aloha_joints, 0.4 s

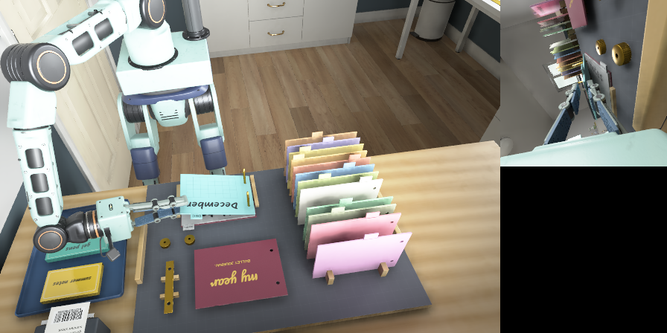R joints 31 82 9 71 45 94 118, 476 35 75, -21 96 -16, -1 -17 -99, 19. Torso joints 397. Base. Camera 1020 153 745, -69 8 -72, 16 99 -5
[0.532, 1.424, 0.150, 1.234, 0.788, 1.635, 2.065, 0.14, 0.397, 0.000, 0.000, 0.000]

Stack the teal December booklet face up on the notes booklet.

[0.533, 1.429, 0.134, 1.208, 0.780, 1.636, 2.078, 0.25, 0.397, 0.000, 0.000, 0.000]
